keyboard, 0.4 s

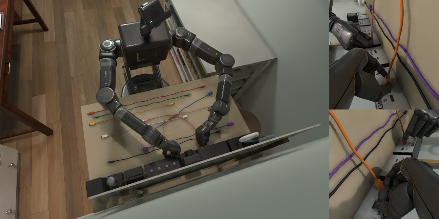R 98 966 172, 11 80 -59, 93 12 34, 4, tips 19 33 106, 18 59 108, 6 45 63, -11 44 56, -22 42 51. L 273 961 251, 14 63 -77, 98 1 19, 5, tips 16 -34 124, 15 -63 126, 6 -45 63, -10 -43 56, -22 -42 51. Base. Camera 997, 5 90 43, 100 -6 0

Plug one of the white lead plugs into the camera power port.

R> a2 r7 w10 z3 index -1 1 0 L> a4 r6 w10 z2 thumb 0 1 0 index 0 0 -1 little 0 0 1
